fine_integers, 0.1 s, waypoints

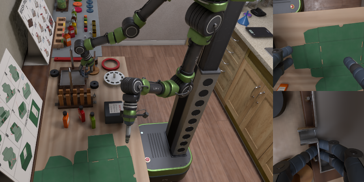R 615 -232 39, 24 -4 -97, 97 1 24, 0, tips 0 -9 144, 12 7 146, -12 7 147. L 404 429 242, 0 0 -100, 16 99 0, 90, tips 0 54 145, 12 -53 147, -12 -53 147. Base. Camera 550 1103 1170, -17 -70 -69, -98 15 9
61549,-23209,3906,20684,20773,2167,0,0,-903,14448,1151,743,14605,-1152,740,14651,40408,42933,24222,2576,31300,-18,9019,0,5428,14523,1152,-5301,14679,-1151,-5301,14679,0,0,0

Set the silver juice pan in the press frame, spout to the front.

61503,-23177,4168,20624,20680,2337,856,0,-1564,14437,1152,1380,14521,-1151,1381,14566,40427,42937,24274,2577,31300,-19,9009,0,5456,14520,1152,-5304,14607,-1152,-5304,14607,24,-32,-7
